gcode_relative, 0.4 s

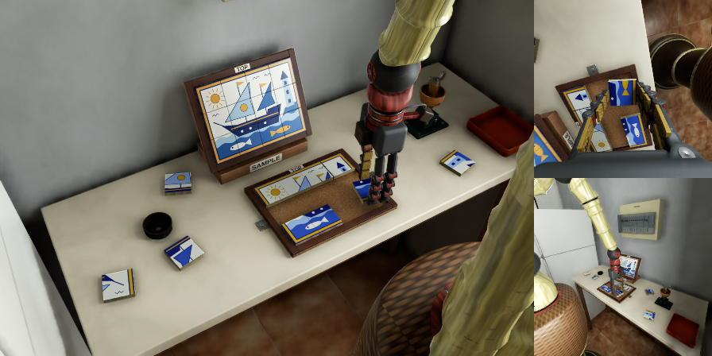R 439 -89 885, 0 -1 -100, -99 16 -1, 56. Camera -139 424 1663, 63 -30 -72, -43 -90 0

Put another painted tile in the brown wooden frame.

G91 G1 X0.0 Y45.4 Z-11.7 A-0.4 B-0.1 C10.6 S49.9
